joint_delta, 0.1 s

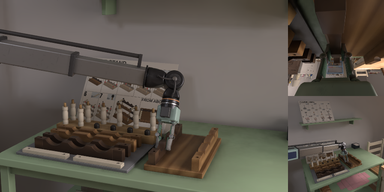R joints -17 81 249 231 -26 -90 -71, 936 173 843, 0 -45 -89, 100 0 0, 24. Torso joints 707. Camera 1332 -1123 1336, -33 92 -23, 94 34 1

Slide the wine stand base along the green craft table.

R519498493493493505499476
